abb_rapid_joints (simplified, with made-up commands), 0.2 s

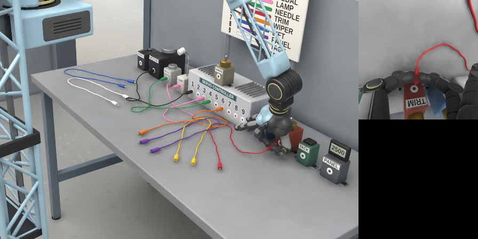R joints 18 84 -29 78 -97 -46 1, 698 -378 32, 24 21 -95, 5 97 23, 5, tips 0 -19 158, 30 125 157, 0 9 160, -30 126 156. Torso joints 805. Camera -596 -1159 866, 65 61 -45, 70 -72 4
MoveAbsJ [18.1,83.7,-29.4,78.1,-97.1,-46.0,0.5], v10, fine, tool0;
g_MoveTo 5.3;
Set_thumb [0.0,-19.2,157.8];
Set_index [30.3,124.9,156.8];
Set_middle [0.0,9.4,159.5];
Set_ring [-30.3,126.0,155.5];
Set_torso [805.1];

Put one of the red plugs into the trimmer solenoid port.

MoveAbsJ [17.9,83.7,-29.7,78.4,-97.4,-46.1,0.9], v20, fine, tool0;
g_MoveTo 0.0;
Set_thumb [0.0,-8.4,152.0];
Set_index [30.3,125.3,156.5];
Set_middle [0.0,-9.3,145.6];
Set_ring [-30.3,126.2,155.3];
